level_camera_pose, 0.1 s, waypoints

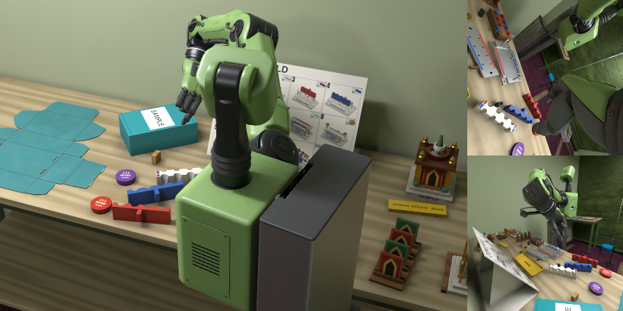R -123 948 1542, -42 90 -8, 14 -2 -99, 32, tips 15 14 125, 15 80 125, 6 44 74, -10 40 66. Base. Camera 1180, 0 57 82, 100 -1 0
R469737635458590492514498401032t500500500i500500500m500500500r500500500 B500500500

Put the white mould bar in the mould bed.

R469747635457590492514498401032m500500499
